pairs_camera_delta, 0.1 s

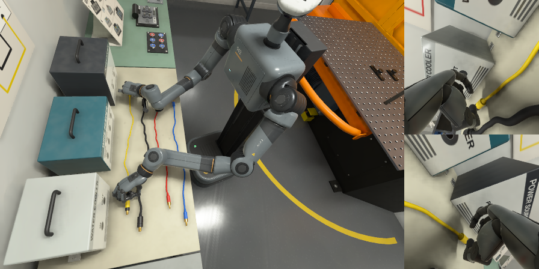R -401 -234 1055, -34 -10 94, -89 -30 -35, 13, tips 17 26 108, 26 67 109, 6 44 75, -13 40 66. L -309 268 787, -16 90 40, 81 -11 57, 14, tips 17 -25 108, 26 -67 109, 6 -44 75, -13 -40 67. Base. Camera 1719, 18 -49 -86

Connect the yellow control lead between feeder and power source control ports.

R: position x=-9 y=+10 z=+18 rotation rx=-0.1 ry=+0.0 rz=+0.1 grip=+1 thumb thumb_x=+0 thumb_y=-1 thumb_z=+0 index index_x=+0 index_y=-1 index_z=+0 middle middle_x=+0 middle_y=+1 middle_z=+0 ring ring_x=+0 ring_y=+0 ring_z=+0 | L: position x=-10 y=+11 z=+20 rotation rx=+0.0 ry=-0.4 rz=-0.1 grip=+1 thumb thumb_x=+0 thumb_y=+0 thumb_z=+0 index index_x=+0 index_y=+1 index_z=+0 middle middle_x=+0 middle_y=+0 middle_z=+0 ring ring_x=+0 ring_y=+0 ring_z=+0 | base forward=+0 left=+0 turn_left=+0.0
